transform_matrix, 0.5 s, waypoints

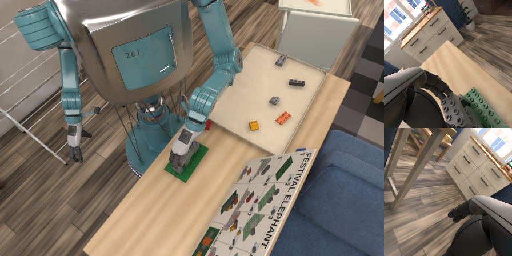R 90 -347 694, 0 0 -100, 77 -64 0, 96, tips 15 -12 123, 21 106 124, 4 106 125. L 406 -31 864, -2 2 -100, -46 89 2, 58, tips 15 -11 124, 24 -83 125, 6 -84 125. Base. Camera 754 -171 1658, -46 24 -86, 50 87 -3
right matrix: 0.643 0.766 -0.002 0.090 0.766 -0.643 0.001 -0.347 -0.001 -0.002 -1.000 0.694; gripper: 0.096; thumb: 0.015 -0.012 0.123; index: 0.021 0.106 0.124; middle: 0.004 0.106 0.125
left matrix: -0.888 -0.460 -0.018 0.406 -0.460 0.888 0.016 -0.031 0.008 0.022 -1.000 0.864; gripper: 0.058; thumb: 0.015 -0.011 0.124; index: 0.024 -0.083 0.125; middle: 0.006 -0.084 0.125
base: 0.000 0.000 0.000

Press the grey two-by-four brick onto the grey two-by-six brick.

right matrix: 0.643 0.766 -0.001 0.090 0.766 -0.643 0.001 -0.346 0.000 -0.001 -1.000 0.695
left matrix: -0.886 -0.464 -0.016 0.408 -0.464 0.886 0.003 -0.041 0.013 0.010 -1.000 0.855; gripper: 0.043; thumb: 0.017 -0.038 0.120; index: 0.022 -0.068 0.124; middle: 0.006 -0.070 0.122
